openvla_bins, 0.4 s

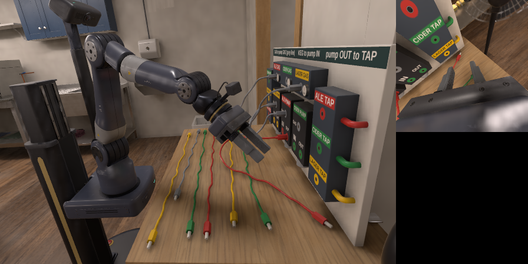R 144 45 507, 70 70 -17, -53 34 -78, 40. Base. Camera 404, -10 -94 -34

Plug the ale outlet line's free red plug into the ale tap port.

177 183 135 129 143 132 92 128 128 128
